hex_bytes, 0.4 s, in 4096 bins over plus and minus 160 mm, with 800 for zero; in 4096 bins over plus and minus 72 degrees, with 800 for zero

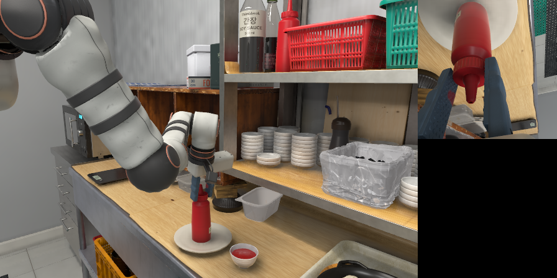R -38 317 768, -14 97 20, -81 1 -59, 38. Camera 464, 0 20 98, 100 0 0

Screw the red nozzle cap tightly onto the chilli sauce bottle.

7717E08358FC7F3BFAB0D
